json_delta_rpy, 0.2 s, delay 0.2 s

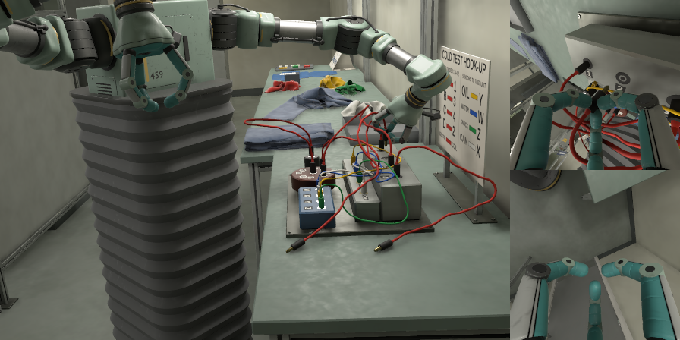R 476 -290 413, 25 -4 -97, 95 -17 26, 22, tips 0 -19 133, 16 10 133, -16 10 132. L 362 531 180, -68 16 -72, 70 -17 -69, 13, tips 0 13 130, 13 -6 132, -14 -7 132. Base. Camera 1193 -758 561, -70 65 -29, 70 71 -8

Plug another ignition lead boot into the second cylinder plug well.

{"right": {"position": {"x": -0.5, "y": 0.3, "z": 0.3}, "grip": 0.16}, "left": {"position": {"x": -0.1, "y": 0.6, "z": -0.5}, "grip": 0.00}}
